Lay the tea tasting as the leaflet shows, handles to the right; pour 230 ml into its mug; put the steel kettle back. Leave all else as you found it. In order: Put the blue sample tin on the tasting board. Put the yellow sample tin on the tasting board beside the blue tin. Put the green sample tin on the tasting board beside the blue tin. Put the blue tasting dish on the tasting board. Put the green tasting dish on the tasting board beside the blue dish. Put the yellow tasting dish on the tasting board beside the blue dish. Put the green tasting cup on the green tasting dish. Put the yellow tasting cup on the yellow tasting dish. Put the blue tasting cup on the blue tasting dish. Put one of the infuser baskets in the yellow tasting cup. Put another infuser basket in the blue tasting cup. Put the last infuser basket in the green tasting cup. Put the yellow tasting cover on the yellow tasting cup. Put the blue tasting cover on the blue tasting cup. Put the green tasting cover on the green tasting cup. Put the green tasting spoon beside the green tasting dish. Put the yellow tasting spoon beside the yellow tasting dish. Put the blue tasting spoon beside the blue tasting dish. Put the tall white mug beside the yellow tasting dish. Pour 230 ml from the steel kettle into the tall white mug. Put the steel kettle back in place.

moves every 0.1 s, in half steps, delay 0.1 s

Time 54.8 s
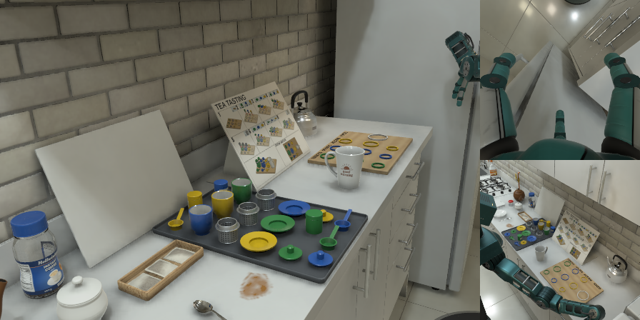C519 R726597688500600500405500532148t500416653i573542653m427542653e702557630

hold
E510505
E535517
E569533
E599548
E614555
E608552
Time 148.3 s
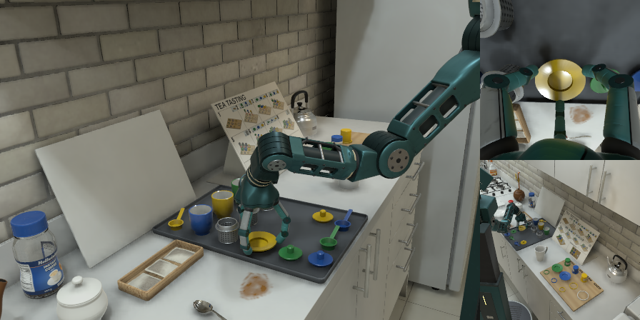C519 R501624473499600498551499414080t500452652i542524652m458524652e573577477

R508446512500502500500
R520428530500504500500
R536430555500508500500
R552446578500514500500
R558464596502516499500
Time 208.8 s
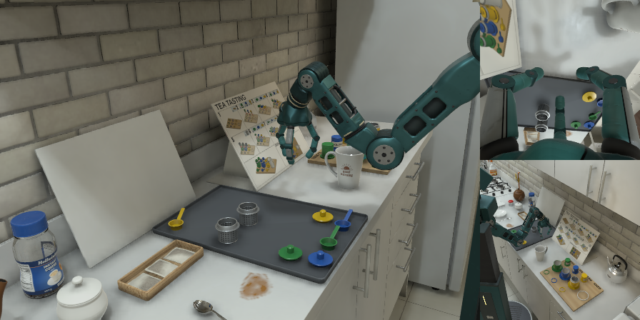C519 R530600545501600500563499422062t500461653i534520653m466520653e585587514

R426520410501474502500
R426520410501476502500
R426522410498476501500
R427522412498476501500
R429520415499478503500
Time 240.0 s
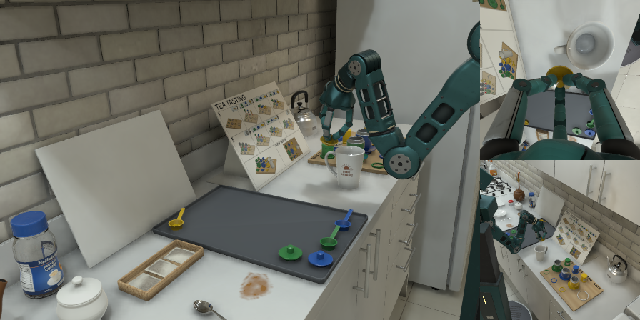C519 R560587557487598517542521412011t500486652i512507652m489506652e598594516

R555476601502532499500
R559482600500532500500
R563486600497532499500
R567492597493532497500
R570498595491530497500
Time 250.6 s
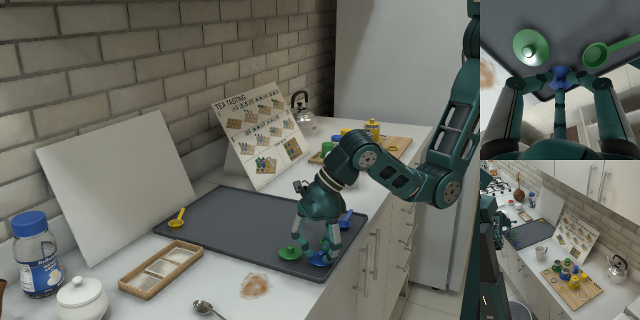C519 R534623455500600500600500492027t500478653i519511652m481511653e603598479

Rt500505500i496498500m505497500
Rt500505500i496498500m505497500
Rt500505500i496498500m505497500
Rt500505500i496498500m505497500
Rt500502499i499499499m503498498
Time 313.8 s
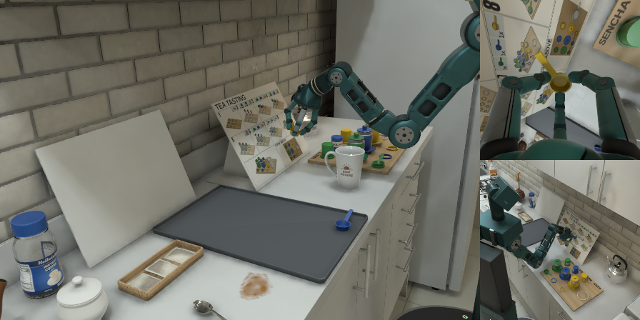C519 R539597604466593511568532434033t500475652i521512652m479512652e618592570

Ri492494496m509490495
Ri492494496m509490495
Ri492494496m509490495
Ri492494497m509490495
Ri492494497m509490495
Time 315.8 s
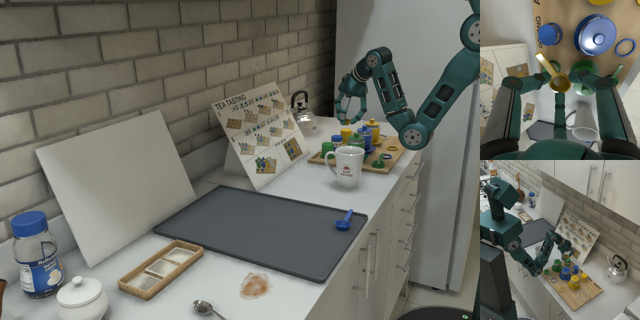C519 R587593618483598511547518414033t500475652i521512652m479512652e630597577

R592494565505530496500i492494496m509490495
R591498568504530494500i492494496m509490495
R591498563502532495500i492494497m509490495
R594502556500534496500i492494497m509490495
R597512546498534494500i492494497m509490495
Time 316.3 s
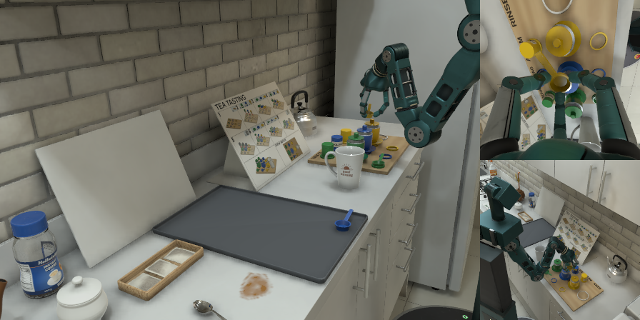C519 R611592634489598517523519404033t500475652i521512652m479512652e638598584

R591532529493530494500i492494496m509490495
R571564505490522497500i492494496m509490495
R548586481489514498500i492494496m509490495
R529592463484508498500i492494497m509490495
R516584459481504496500i492494497m509490495
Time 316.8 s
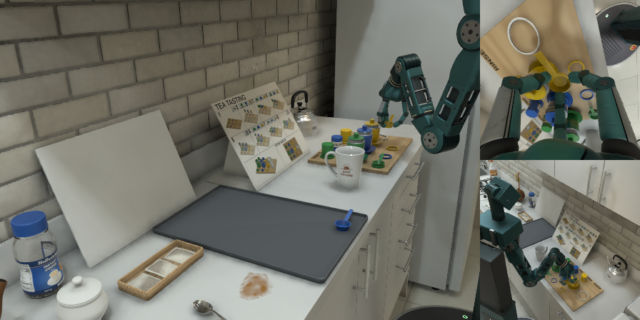C519 R629603637494599511504512401033t500475652i521512652m479512652e650602578

R509564469486502497500i492494497m509490495
R505542481490502497500i492494496m509490495
R503520490i492494496m509490495
R501506497i492494496m509490495
Ri492494497m509490495
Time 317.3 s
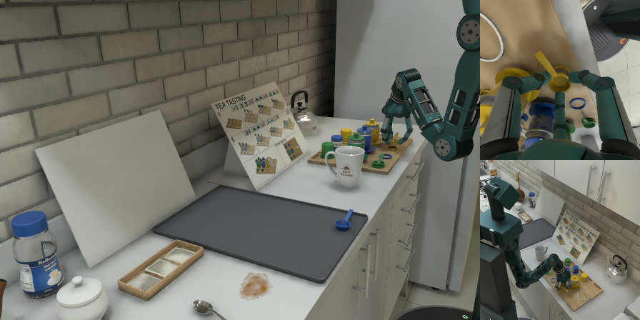C519 R631618630496600500501500400033t500475652i521512652m479512652e655604568

Ri492494497m509490495
Ri492494497m509490495
Ri492494497m509490495
R500502500499500498500i492494496m509490495
R500506500i492494496m509490495
R498508501499500498500i492494496m509490495
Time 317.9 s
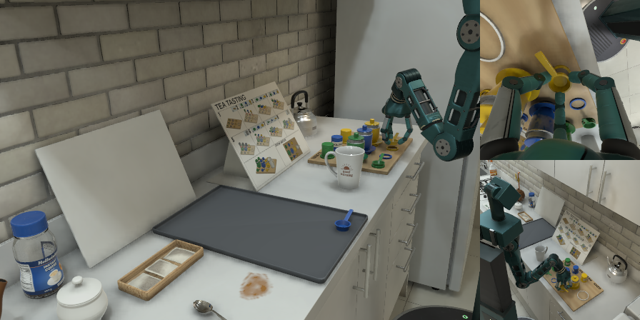C519 R631618630497600500501500400033t500475652i521512652m479512652e655604568

R498510501499500498500i493494497m509490495
R500510500i493494497m509490495
R502510499i493494497m509490495
R500510500i492494497m509490495
R499510498i493494497m509490495
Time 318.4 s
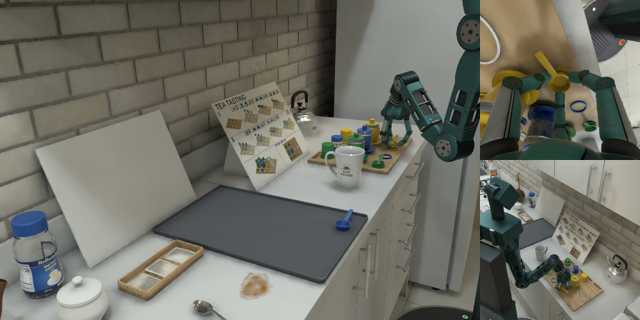C519 R631620630498600500501500400033t500475652i521512652m479512652e656605567

R499510498i492494497m509490495
Ri492494497m509490495
Ri492494496m509490495
Ri492494496m509490495
Ri492494496m509490495
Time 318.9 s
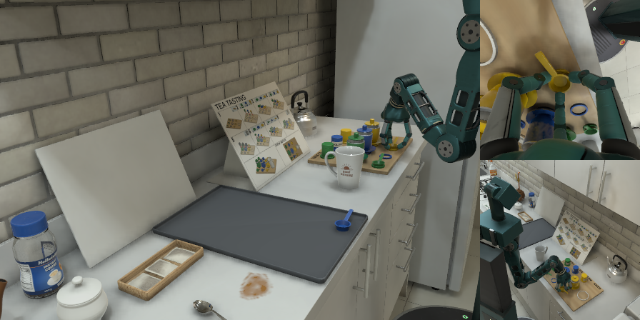C519 R631622630498600500501500400033t500475652i521512652m479512652e656605565

Rt500505498i496496498m505494497
Rt500501500i499499500m501499500
Rt500499500i501500500m499500500
Rt500499500i501501500m499501500
Rt500498500i502501500m499501500
Rt500498500i502501500m498501500
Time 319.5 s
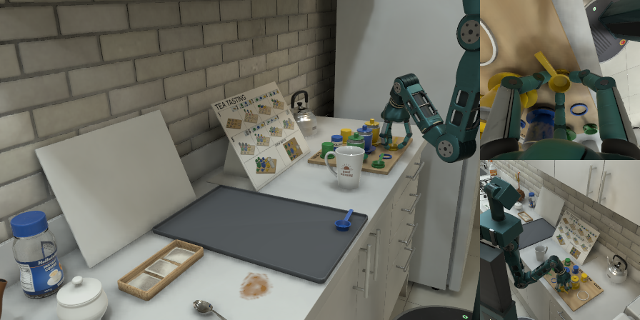C519 R631622630498600500501500400037t500473652i523513652m477513653e656605565

Rt500497500i503502500m497501500
hold
Ri502501500m498501500
Rt500499500i502501500
R500494500m499501500
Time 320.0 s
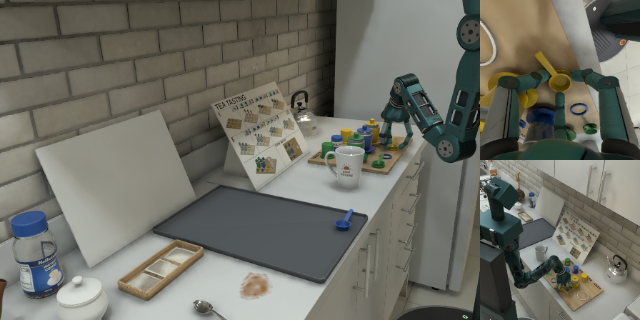C519 R631622630498600500501500400044t500470652i526515652m474515653e656605565

R500482500
R500478500
R500490500
R500508500
R500524500
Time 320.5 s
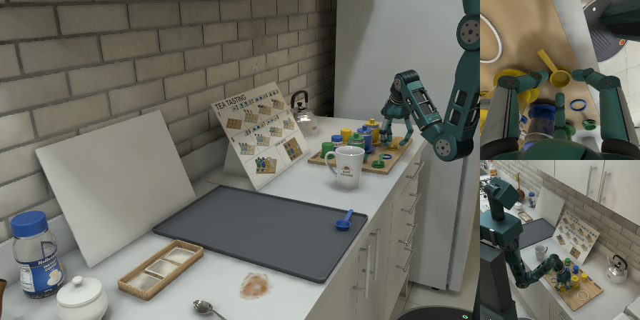C519 R631619630498600500501500400046t500469652i527516652m473516653e655604567

R502526499
R502516499
R500504500500500500500
hold
hold
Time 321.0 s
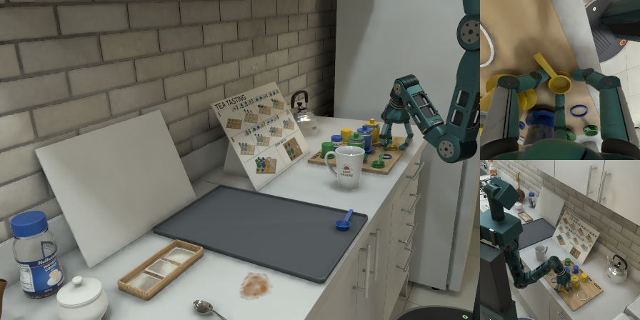C519 R631623630498600500502500400046t500469652i527516652m473516653e657605565

R500498500
R500486500e500486500
R500468500e500468500
R500452500e499456503
R500448500e498454505
R500452500e498456505
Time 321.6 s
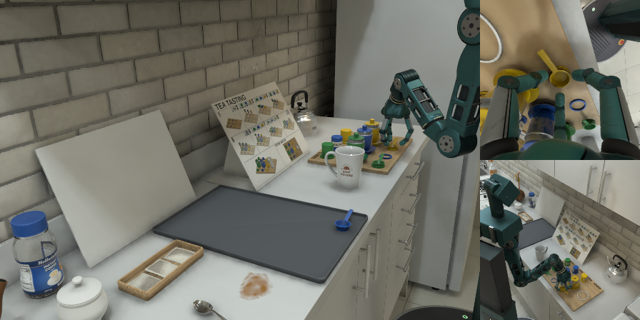C519 R631619630498600500502500400046t500469652i527516652m473516653e656600565

R500464500e501458497
R500482500e504468494
hold
hold
hold
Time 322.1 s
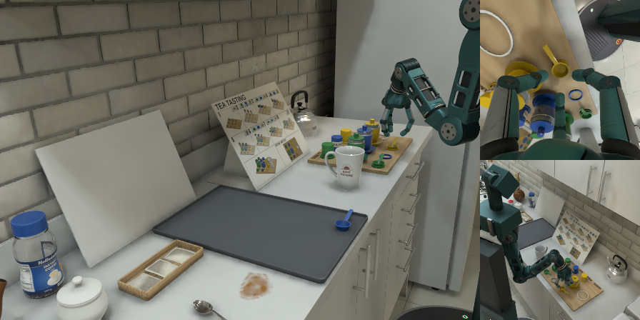C519 R631610630498600500502500400046t500469652i527516652m473516653e657591565

hold
R499478496
R495456491
R478440476499494498500
R457440456498488494500
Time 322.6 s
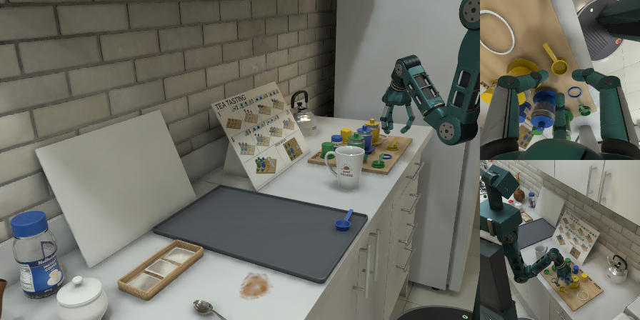C519 R631606629498600500501500400046t500469652i527516652m473516653e655591567

R436458439501480491500
R420480426505474492500
R414492417508470493500
R417490414507470495500
R423488412508468499500
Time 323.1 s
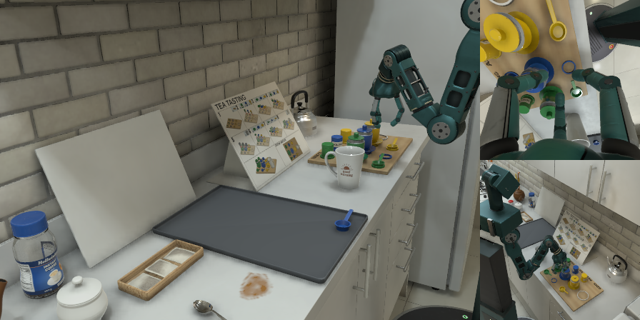C519 R615597614504600504520503402046t500469652i527516652m473516653e648590567

R425488411509468501500
R430490409508468503500
R433488406504468505500
R438488402503470507500
R442488400502472510500
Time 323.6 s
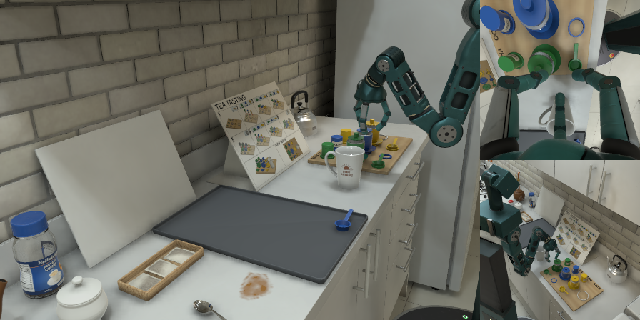C519 R596594591502599512546510412046t500469652i527516652m473516653e643590560

R448488398498474511500
R451486397494476513500
R453486396492478514500
R457488394491480514500
R461498393488484509500
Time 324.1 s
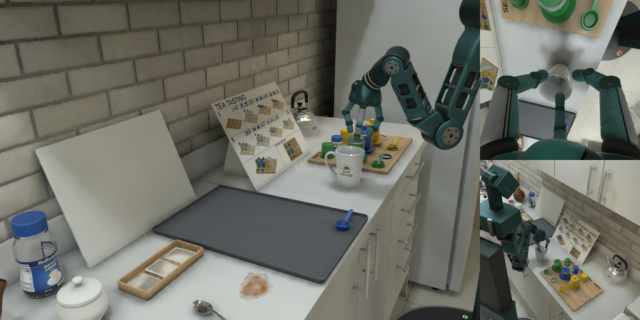C519 R582590565490599511563515424046t500469652i527516652m473516653e638589552

R463512392490486502500
R465526393492490495500
R468534395493492492500
R470540396492496490500
R471544398493500488500
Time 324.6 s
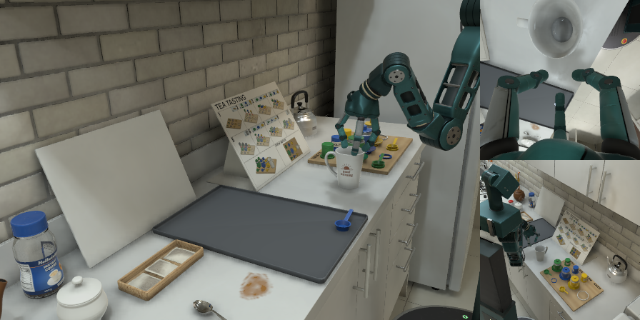C519 R572594538488599503571511430046t500469652i527516652m473516653e633586543

R474548399495504487500
R474552401497508486500
R469552403498508490500
R459550406499506496500
R454546409497506499500
